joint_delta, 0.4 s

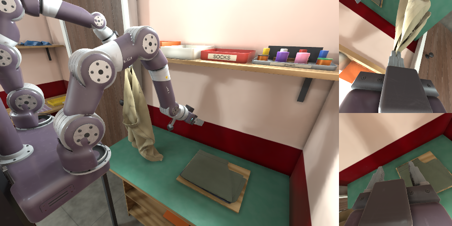R joints 13 23 34 105 -1 -39 8, 570 -302 330, 82 -18 -54, -28 -95 -12, 70. L joints -18 -7 15 96 0 44 -143, 469 54 581, 51 -16 -85, -24 92 -32, 2. Torso joints 871. Base. Camera -112 -598 717, 75 50 -43, 56 -83 1

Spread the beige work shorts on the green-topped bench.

R502543561486493328520500 L508492485488493526403501 B500500500
